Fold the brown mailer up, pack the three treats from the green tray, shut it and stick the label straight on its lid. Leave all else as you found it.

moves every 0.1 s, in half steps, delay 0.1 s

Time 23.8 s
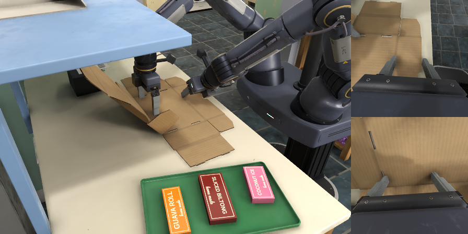C535 R475635460499600500547500412109e521550518 L513633477464571561588506546066e581538410

L489488494
L489482494
L488478493
L486474493
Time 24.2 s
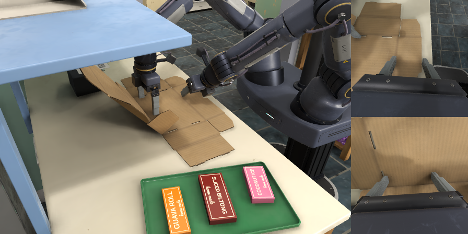C535 R475635460499600500547500412109e521550518 L513632477464571560588506546066e582537411

R502528501 L482470491
L479466489
L477464488
L479464489
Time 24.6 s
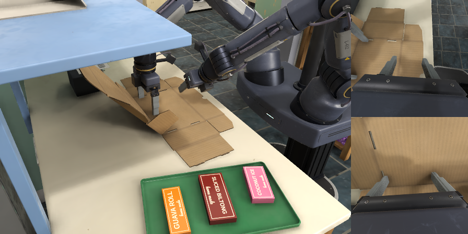C535 R475635460499600500547500412109e521550518 L510627476463571560588507547065e585534413

L475466487
L472472485
L466478482e493506496
L465484481e488510493
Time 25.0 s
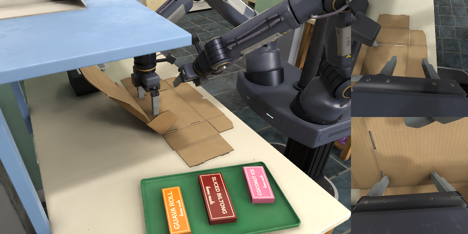C535 R475635460499600500547500412109e521550518 L505620473462571560588507547065e586532415

L474492468e494510490
L491498448e508506481
L505504426e518506469
L510506417e520506466
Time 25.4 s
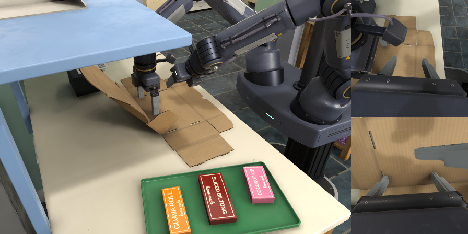C535 R475635460499600500547500412109e521550518 L500618467462571560588507547065e586534413

L505508417
L501510426
L495512445
L493512462
